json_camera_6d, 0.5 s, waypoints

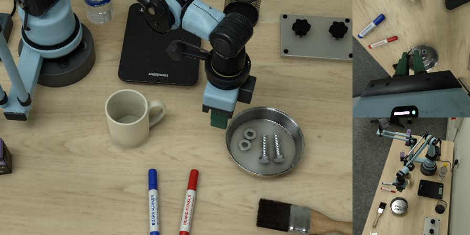R 78 -3 941, 0 52 85, 30 -82 50, 17. Camera 1820, 0 -52 -85
{"arm": {"position": [0.078, -0.003, 0.941], "rotation": [-0.955, -0.251, 0.157, 0.296, -0.815, 0.498], "gripper": 0.017}}

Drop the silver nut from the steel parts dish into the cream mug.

{"arm": {"position": [-0.083, -0.041, 0.964], "rotation": [-0.955, -0.253, 0.153, 0.296, -0.815, 0.498], "gripper": 0.000}}
